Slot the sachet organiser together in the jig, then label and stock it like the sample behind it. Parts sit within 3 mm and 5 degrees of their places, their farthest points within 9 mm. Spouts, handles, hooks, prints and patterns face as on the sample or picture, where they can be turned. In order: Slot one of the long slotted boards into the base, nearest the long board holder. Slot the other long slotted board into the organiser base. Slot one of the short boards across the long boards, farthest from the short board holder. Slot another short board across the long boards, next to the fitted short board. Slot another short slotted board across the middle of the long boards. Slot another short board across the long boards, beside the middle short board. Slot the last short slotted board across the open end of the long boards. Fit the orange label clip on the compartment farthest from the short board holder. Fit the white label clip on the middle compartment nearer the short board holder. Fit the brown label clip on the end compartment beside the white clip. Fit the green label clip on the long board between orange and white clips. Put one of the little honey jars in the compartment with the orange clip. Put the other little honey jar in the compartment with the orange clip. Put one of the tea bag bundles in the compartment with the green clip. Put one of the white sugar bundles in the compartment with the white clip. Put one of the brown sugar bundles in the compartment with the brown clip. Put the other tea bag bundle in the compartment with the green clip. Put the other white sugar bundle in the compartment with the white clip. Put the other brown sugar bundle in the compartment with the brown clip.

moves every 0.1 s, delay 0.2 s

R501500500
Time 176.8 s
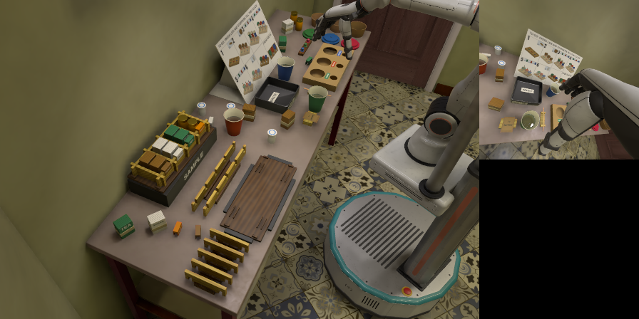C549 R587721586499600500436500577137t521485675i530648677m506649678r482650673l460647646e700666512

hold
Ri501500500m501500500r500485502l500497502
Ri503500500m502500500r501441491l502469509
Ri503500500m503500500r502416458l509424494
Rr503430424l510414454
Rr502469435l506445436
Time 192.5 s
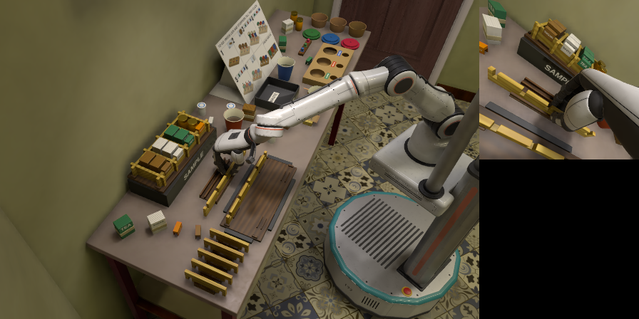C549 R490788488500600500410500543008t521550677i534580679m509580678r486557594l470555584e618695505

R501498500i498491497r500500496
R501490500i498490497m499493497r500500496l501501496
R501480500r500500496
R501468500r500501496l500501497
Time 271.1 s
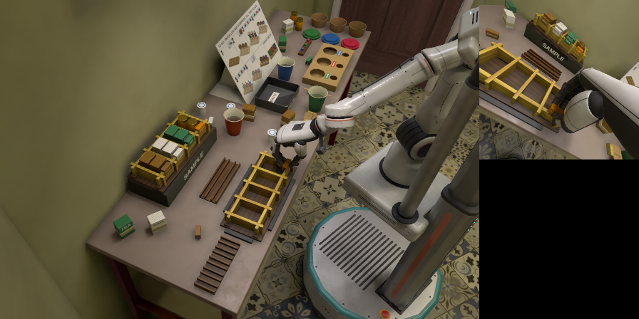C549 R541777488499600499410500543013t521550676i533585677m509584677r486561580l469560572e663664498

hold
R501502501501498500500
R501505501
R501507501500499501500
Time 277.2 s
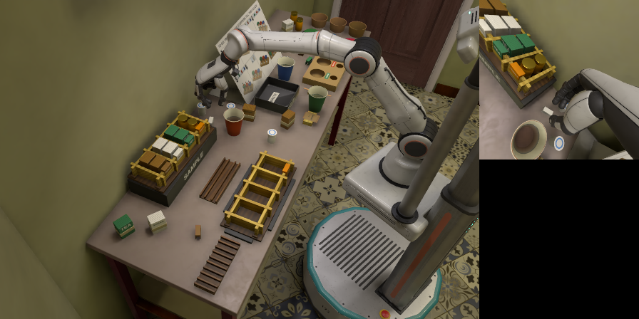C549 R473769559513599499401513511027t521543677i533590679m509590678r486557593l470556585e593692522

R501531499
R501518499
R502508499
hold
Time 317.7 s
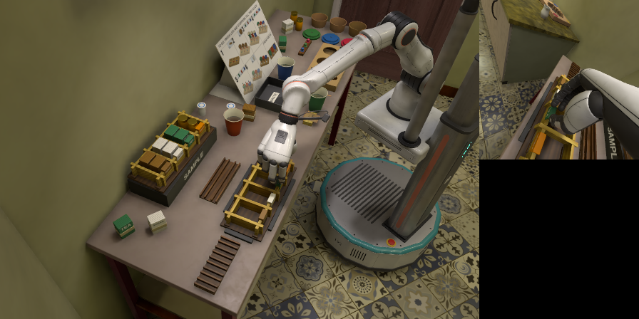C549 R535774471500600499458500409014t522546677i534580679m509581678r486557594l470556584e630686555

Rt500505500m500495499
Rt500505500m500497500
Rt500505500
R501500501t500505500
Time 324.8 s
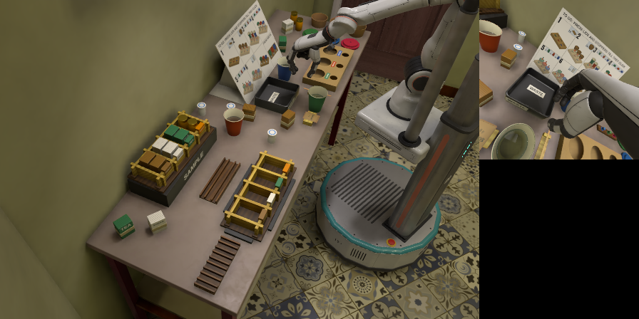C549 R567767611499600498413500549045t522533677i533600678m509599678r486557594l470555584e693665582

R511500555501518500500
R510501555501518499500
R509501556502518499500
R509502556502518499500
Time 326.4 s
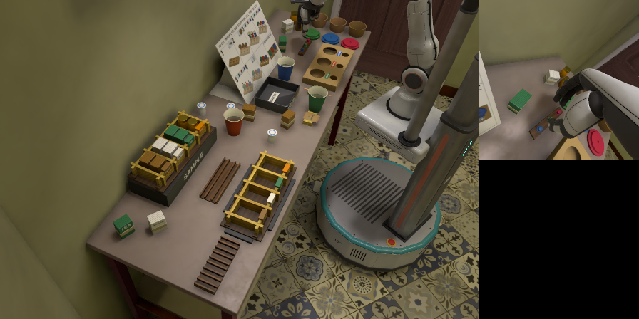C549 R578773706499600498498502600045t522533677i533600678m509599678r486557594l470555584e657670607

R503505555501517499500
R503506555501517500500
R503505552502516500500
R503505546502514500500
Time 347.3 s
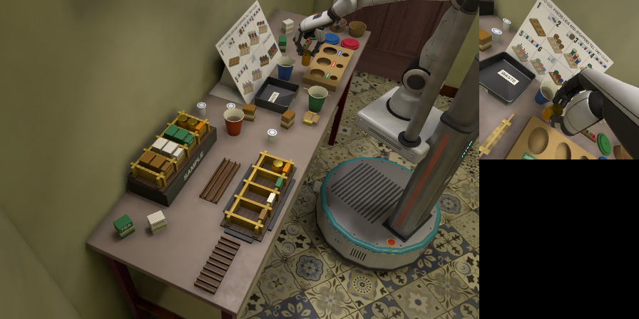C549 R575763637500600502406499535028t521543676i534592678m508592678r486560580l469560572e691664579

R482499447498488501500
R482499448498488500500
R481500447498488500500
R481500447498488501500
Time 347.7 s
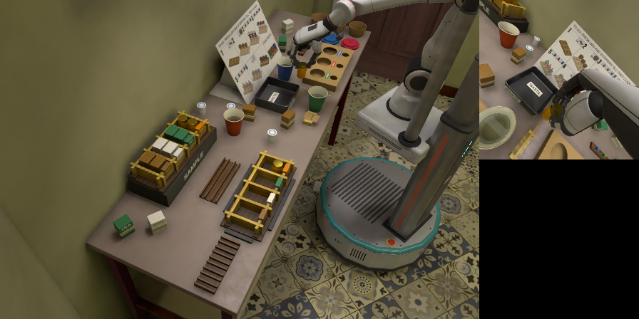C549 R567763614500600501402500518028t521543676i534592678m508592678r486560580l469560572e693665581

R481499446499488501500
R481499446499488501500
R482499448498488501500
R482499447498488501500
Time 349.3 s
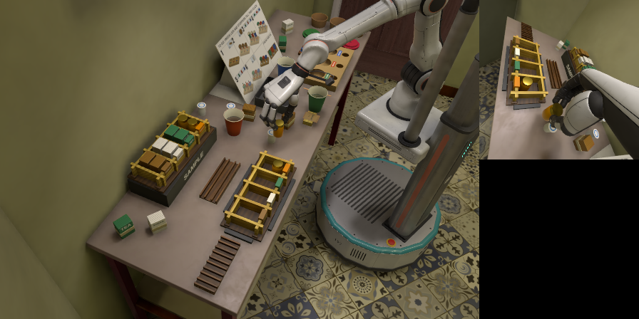C549 R536763522500600501414501449028t521543676i534592678m508592678r486560580l469560572e655668576

R485499455498490501500
R488499466498493501500
R492499477498495501500
R496500488
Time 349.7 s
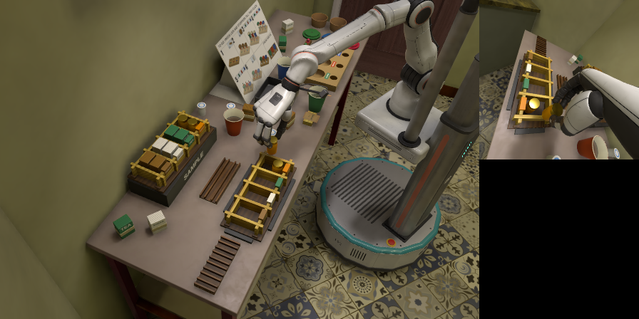C549 R528763500501600501424501435028t521543676i534592678m508592678r486560580l469560572e640676566

hold
hold
hold
hold
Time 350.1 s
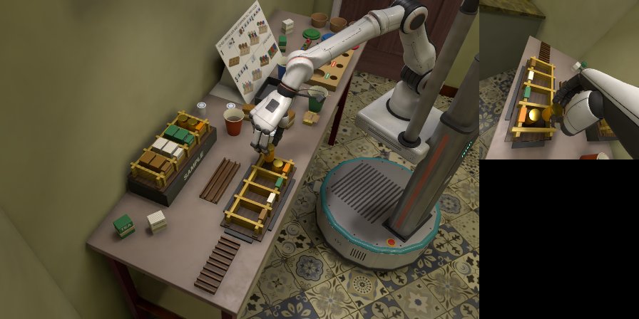C549 R526763495500600500426500432028t521543676i534592678m508592678r486560580l469560572e638677565

hold
R501498502
hold
hold
hold
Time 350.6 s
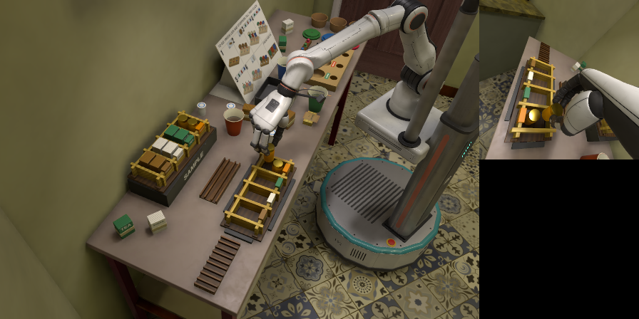C549 R526763495500600500426500432028t521543676i534592678m508592678r486560580l469560572e639677565

R500509502501500500500
R500518502
R501525502501500500500
R501526501
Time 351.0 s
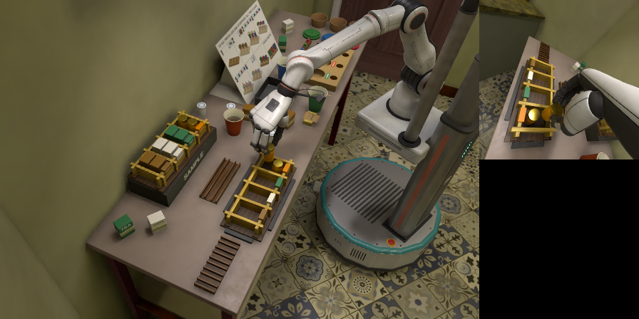C549 R526764496500600500426500432028t521543676i534592678m508592678r486560580l469560572e638677565

R501525501
R501523501
R501516501
R501510500
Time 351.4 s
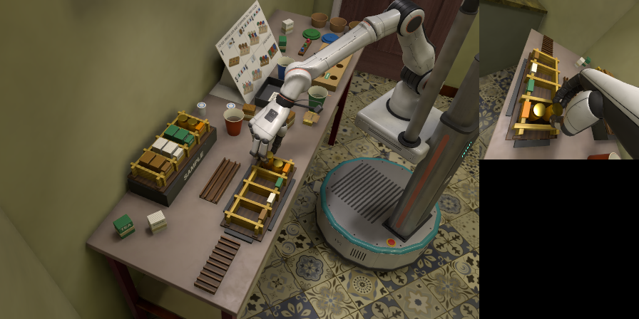C549 R526776496500600501426501432028t521543676i534592678m508592678r486560580l469560572e636679564

R501503500
hold
hold
hold
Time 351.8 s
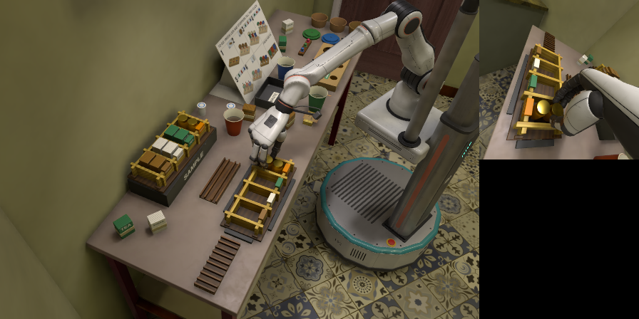C549 R526781496500600501426501432028t521543676i534592678m508592678r486560580l469560572e634680563

Rt501504499i499498499m500498499
Rt501500500i500499500m500499500
Rt500499500i500501500m500501500
Rt500499500i500502500m500502500
Rt500498500i500503500m500503500
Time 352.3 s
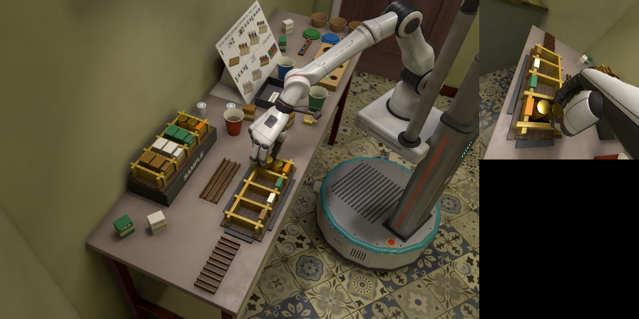C549 R526781496500600501426501432030t522541676i534593678m508592678r486560580l469560572e634680563

Rt500498500i500503500m500503500
Rt500498500
Rt500498500r500497504l500500503
R501494502m500501500r500496504l500500504
R501484503r500497504
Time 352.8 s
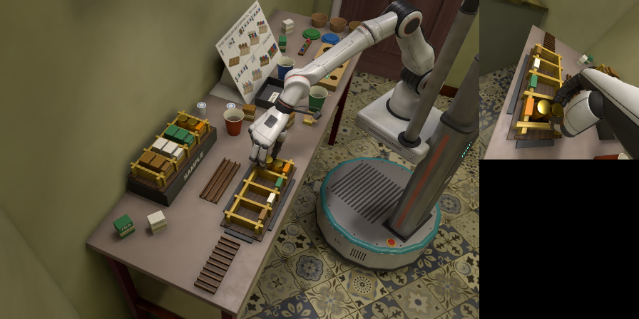C549 R526781496500600501426501432036t521539676i534596678m508596678r486560580l469560572e634680563

R502479513500501500500t500496500i500504500m500504500r500499503l501497504
R504482531500503500500t500496500r500502506l501498503
R507489546500505500500t500496500r500501506l500499504
R508493552500506500500r500501505l501498504
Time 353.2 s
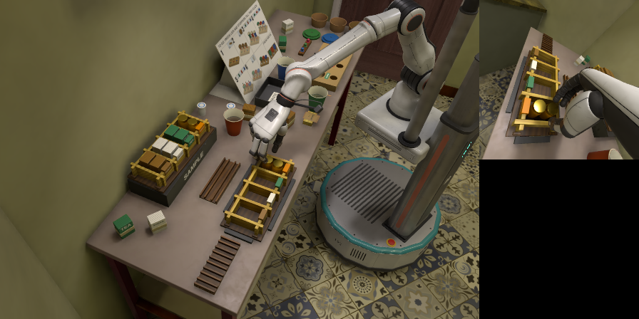C549 R526775500500600501425501433041t521536676i534598678m508598678r486556585l469558578e637678565

R509496554500506499500l501498504
R509497555500506499500r500500503l501499504
R508496555500506499500
R508496556501506499500
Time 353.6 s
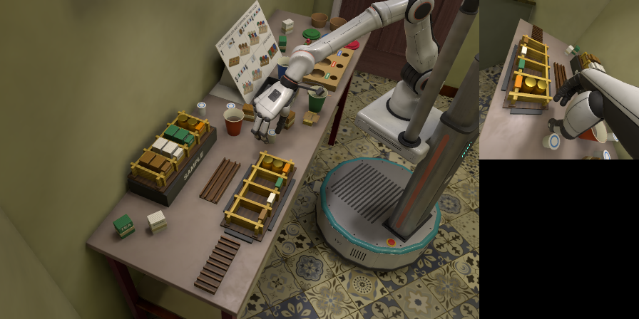C549 R529773522499600500420500440046t521533676i534600678m508600678r486557591l470555583e645672573

R508496556501506499500r500500501
R509496555501506500500
R509497556501506500500
R509497555501506499500
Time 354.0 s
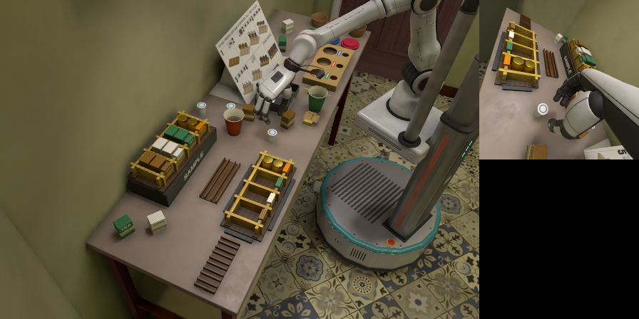C549 R532771546499600500415499448046t521533676i534600678m508600678r486557593l470556585e652669580

R508496555501506499500
R508496555501506499500
R509496555501506499500
R509497556501506499500
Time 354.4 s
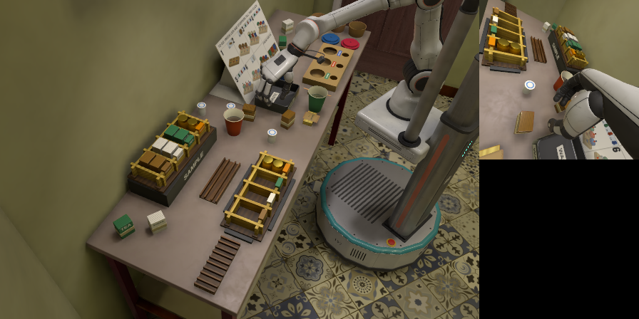C549 R536769570499600500410499456046t521533676i534600678m508600678r486557594l470556585e659667585

R508496556501506500500
R508496556501507500500
R509496555501507499500
R509496555501506499500
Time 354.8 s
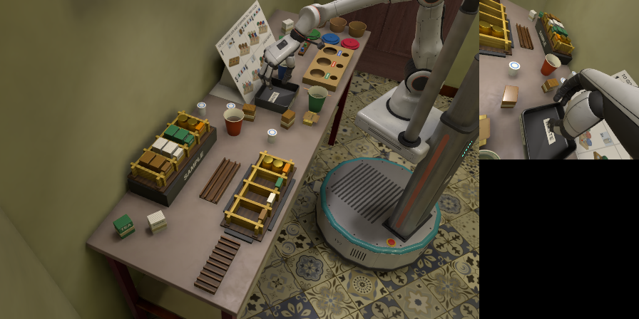C549 R539768597499600500406499466046t521533676i534600678m508600678r486557594l470556585e662666590

R508497555501506499500
R508497556501506499500
R508496555501506500500
R509495555501506500500
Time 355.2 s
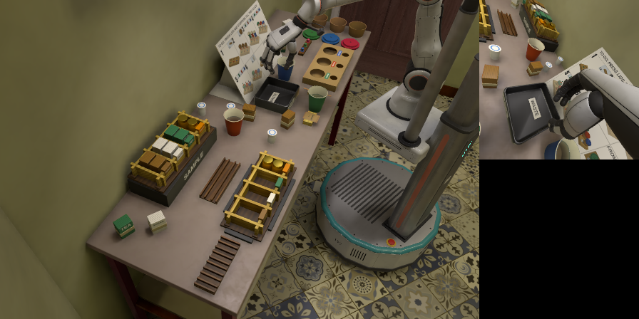C549 R543766621500600500403500474046t521533676i534600678m508600678r486557594l470556585e661666594

R509496555501506500500
R508496555501506500500
R508496554500507499500
R509496554501507499500
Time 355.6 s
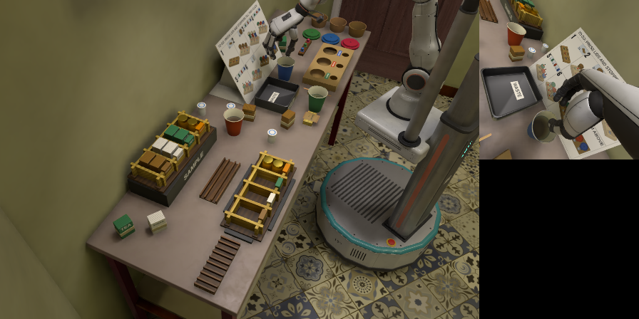C549 R546765645499600500401499483046t521533676i534600678m508600678r486557594l470556585e659668600

R509496555501506500500
R509496554501506500500
R509496555501506500500
R508496554501506500500
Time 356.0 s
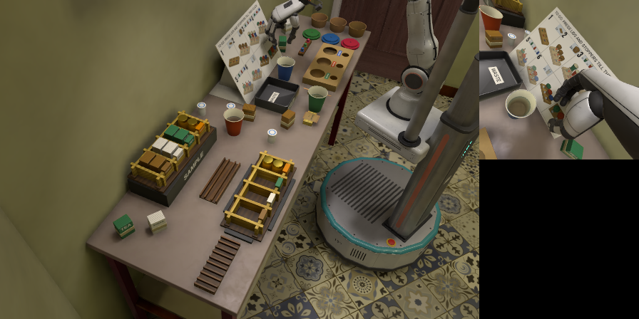C549 R549763666500600499400500491046t521533676i534600678m508600678r486557594l470556585e656670607

R508498554501506500500
R508501553501506500500
R508511545501506501500
R506526530501504501500
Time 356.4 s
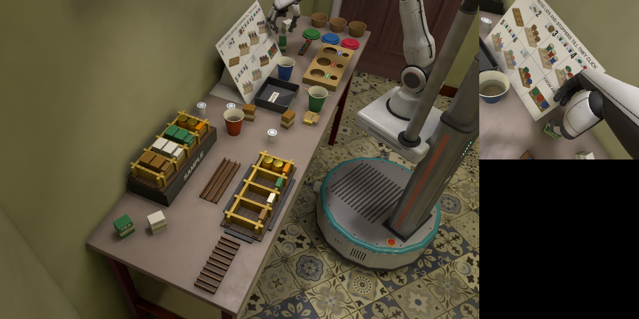C549 R552763690500600499400500500046t521533676i534600678m508600678r486557594l470556585e652675618

R503532516
R501527506
R501516500
R501506498
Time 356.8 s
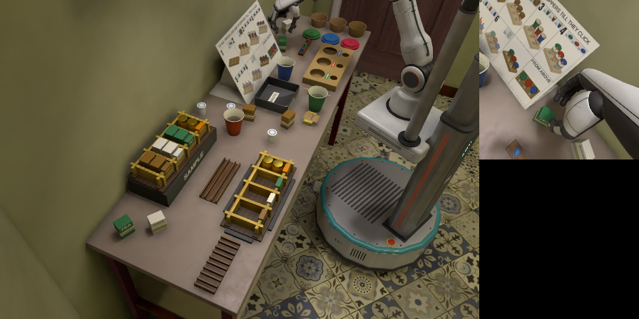C549 R554773702500600499400500505046t521533676i534600678m508600678r486557594l470556585e649681627

hold
hold
hold
hold
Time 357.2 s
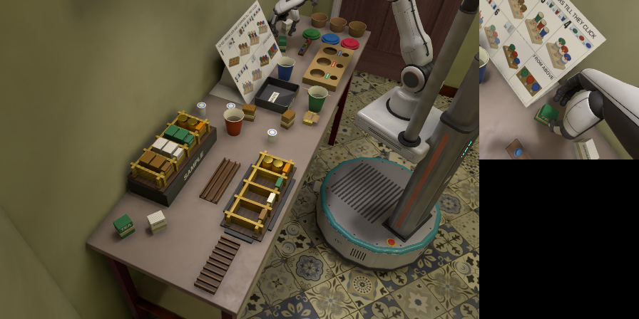C549 R554776702499600500400499505046t521533676i534600678m508600678r486557594l470556585e648682627

hold
R501498499
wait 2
R501499499
hold
R501500499
R501505498
R501510498
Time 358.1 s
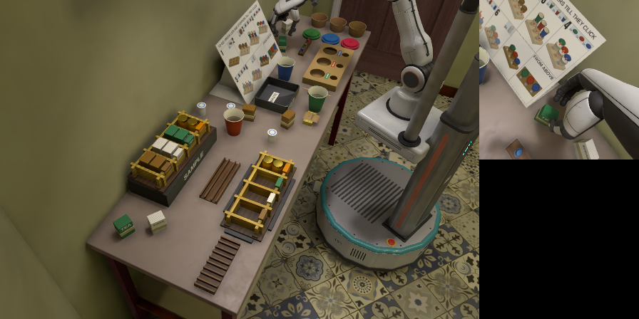C549 R554776701499600500400499505046t521533676i534600678m508600678r486557594l470556585e648682627

R501513498
R501514499
R501512499
R501508499
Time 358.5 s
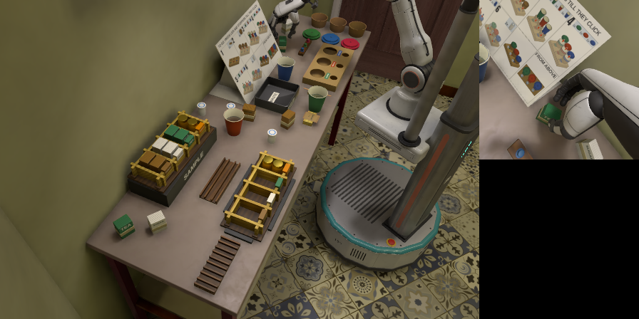C549 R554780701499600500400499505046t521533676i534600678m508600678r486557594l470556585e648682628

R501503500
hold
hold
Rt500502500i500497500m500498500
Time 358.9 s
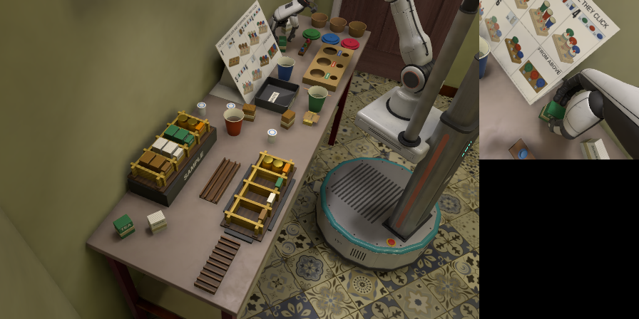C549 R554784701499600500400499505046t521533676i534600678m508600678r486557594l470556585e647683629

Rt500504500i500495500m500496500
Ri500495500m500496500
Rt500504500i500495500m500496500
Rt500503500i500495500m500496500
Rt500503500m501496500
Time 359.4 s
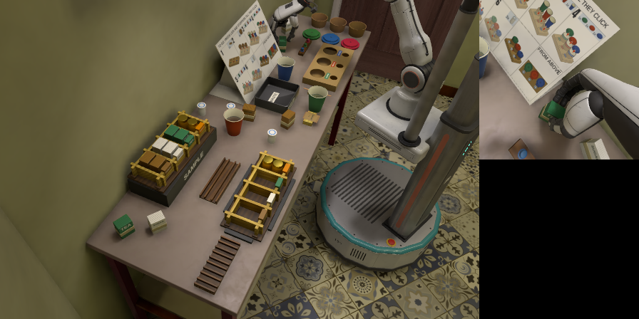C549 R554784701499600500400499505039t521536676i534596678m508596678r486557594l470556585e647683629

Rt500503500i500498500
Rt500502500i500498500m500499500r500500499l500500499
Rr500500497l500500497
Rt500502500i499498500m500499500r500500496
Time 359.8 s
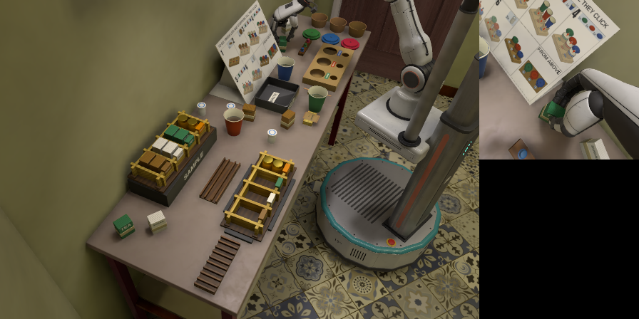C549 R554784701499600500400499505032t521539677i534592678m509592678r486557594l470556585e647683629

R501497499l501500497
R501489499i500498500m500498500r499501498
R501478499t500503499i500497499
R501465500
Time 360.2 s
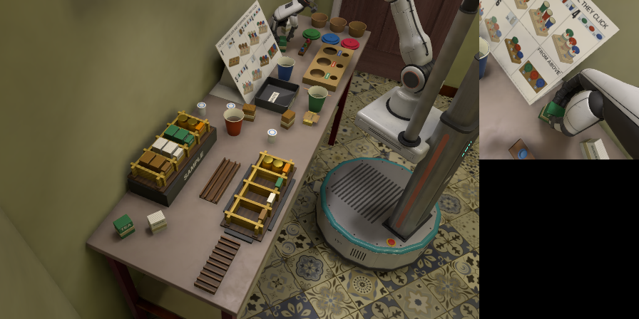C549 R554783701499600500400499505031t521540677i533591679m509592678r486557590l470556581e648683628

R501455499
R500448497t500502500
R498449491
R494461476500501499500t500503500
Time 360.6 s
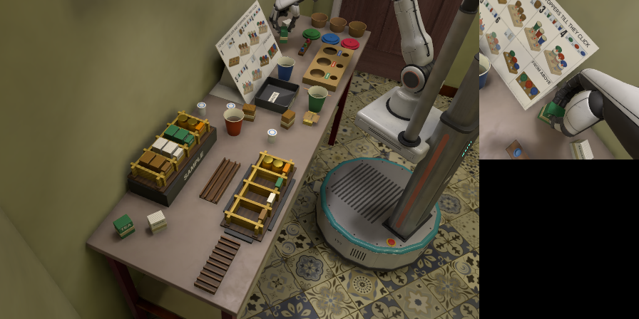C549 R554768701499600500400499505029t521540676i534589678m509591678r486558589l470556581e650680625

R491475460500502499500
R488488450499503500500t500502500
R488496448500503500500i500499500r500500501
R488500448500502500500l500500501
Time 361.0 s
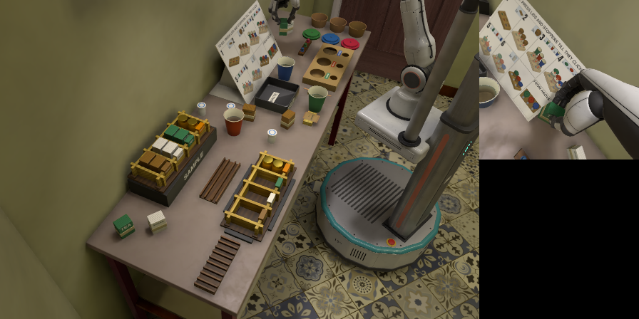C549 R551753688500600500400500507028t521541677i534589678m509591678r486558589l470556581e653675617

R488499447499502500500r500500502
R488498448499502500500l500500501
R487498447500503500500m500499500l501500501
R488499448500503500500r500500501
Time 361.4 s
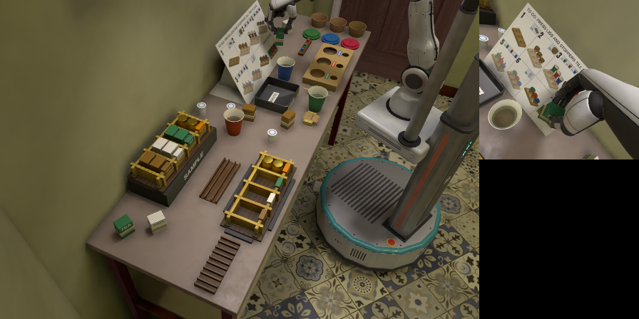C549 R545753665500600500401500512029t521540677i534589678m509591678r486558591l469556582e657669605

R488499447499502500500l501500501
R488499448499502500500
R488499448500502500500r500500501
R488499448500502501500
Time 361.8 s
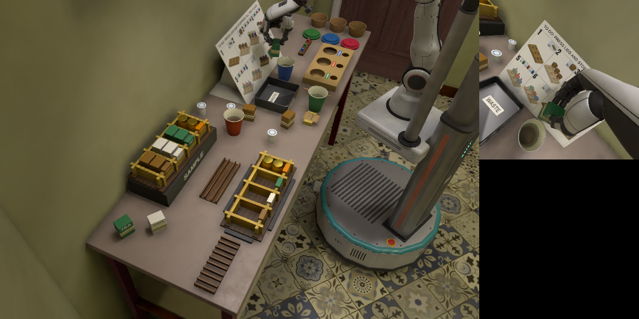C549 R539753642500600500401500516029t521540677i534589678m509591678r486558592l470556583e661667596

R488498448499503501500
R488498448499503500500
R488499447499502500500
R488499448499502501500
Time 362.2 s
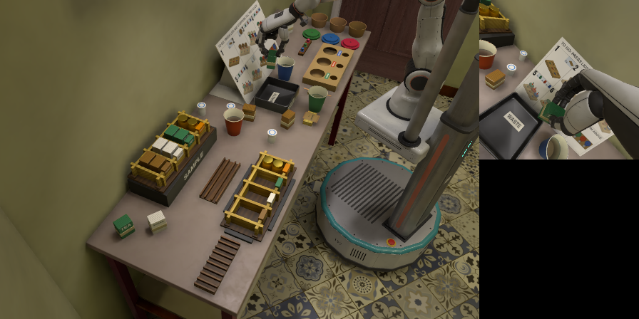C549 R533753619500600500402500520029t521540677i534589678m509591678r486558592l470556583e663666590

R488499448499503501500
R488499448500503500500
R488500448500502500500
R488500447499502500500
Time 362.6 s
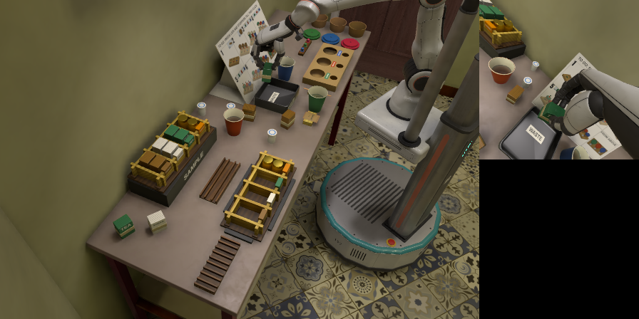C549 R527753597500600500403500524029t521540677i534589678m509591678r486558592l470556583e662666587

R490500447499502501500
R491501448499503501500
R492501447499503500500
R493502446499502500500
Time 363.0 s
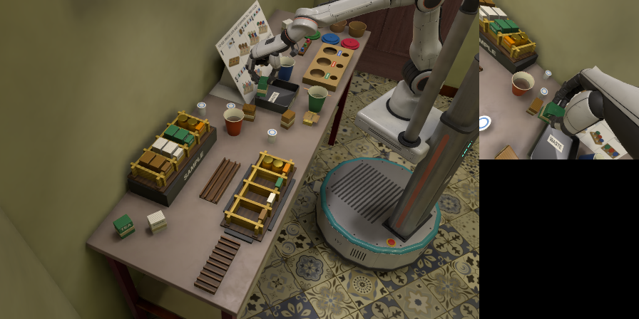C549 R522753574500600500404500528029t521540677i534589678m509591678r486558592l470556583e657667582

R495503447499502500500
R496504447499502500500
R497504448500502500500
R498505447500502501500
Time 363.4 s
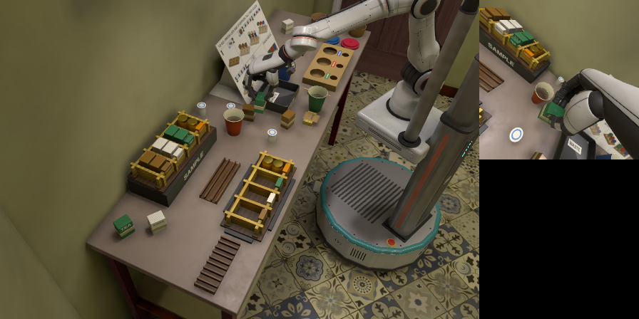C549 R519755550500600500405500532029t521540677i534589678m509591678r486558592l470556583e650670576

R499505447499502501500
R500506446499502500500
R500506447499502500500
R500506448499502500500
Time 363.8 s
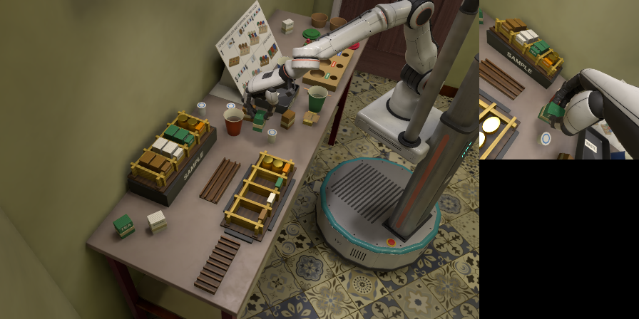C549 R518757526500600500406500535029t521540677i534589678m509591678r486558592l470556583e643674567

R499505448500502500500
R499506447500502500500
R500506448499502500500
R500505451499502500500
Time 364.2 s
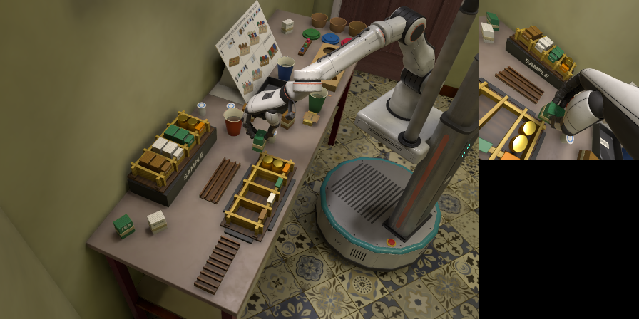C549 R517760500500600500408500539029t521540677i534589678m509591678r486558592l470556583e634685552

R500504457499502501500
R500504467
R500502479
R500500490499500500500
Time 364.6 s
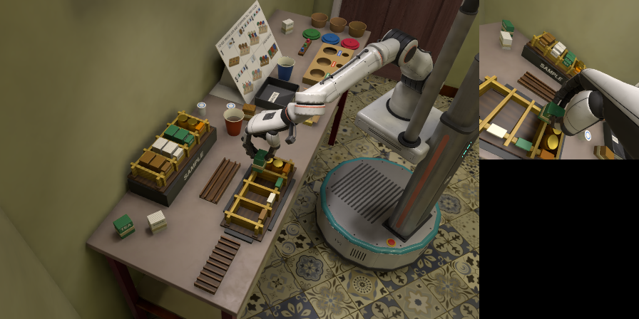C549 R517763481500600500409500542029t521540677i534589678m509591678r486558592l470556583e629696540

hold
hold
hold
hold
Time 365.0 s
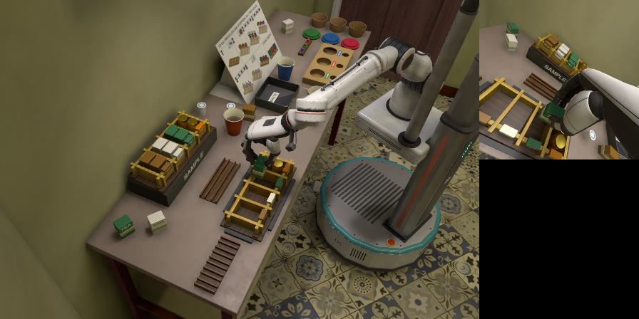C549 R517763478500600499409500542029t521540677i534589678m509591678r486558592l470556583e628699538

hold
R500499503
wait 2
R501500501501501500500
hold
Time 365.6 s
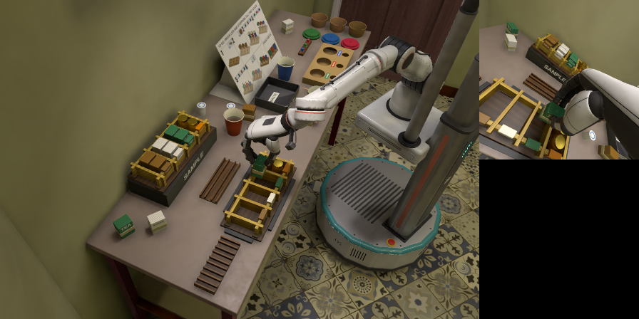C549 R517763479500600499409500542029t521540677i534589678m509591678r486558592l470556583e628698539

R501499501500500500500
hold
hold
R501501501
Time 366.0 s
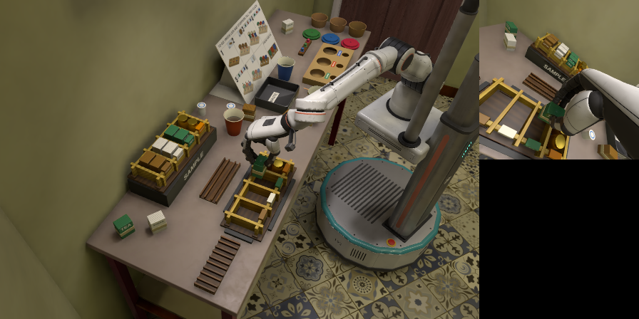C549 R517763479500600500410500543029t521540677i534589678m509591678r486558592l470556583e627699538

R501509501
R502518501500501500500
R502524501
R501526501
